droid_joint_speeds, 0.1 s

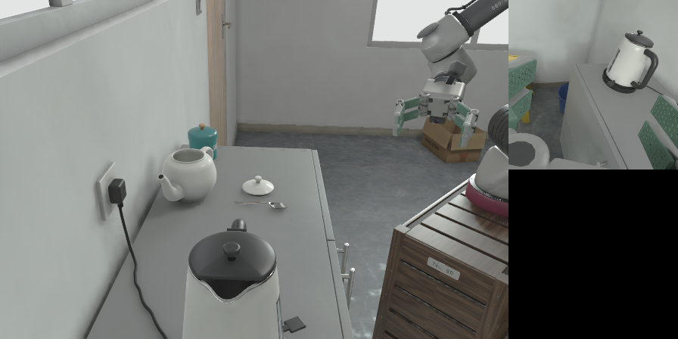R joints -45 -14 145 93 59 54, 330 287 278, -30 90 -30, 95 31 -4, 112. Camera -14 1061 585, 65 -60 -45, -67 -74 2

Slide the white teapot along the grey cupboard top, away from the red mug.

[0.00, 0.02, -0.01, 0.00, 0.01, -0.01, 0.03]
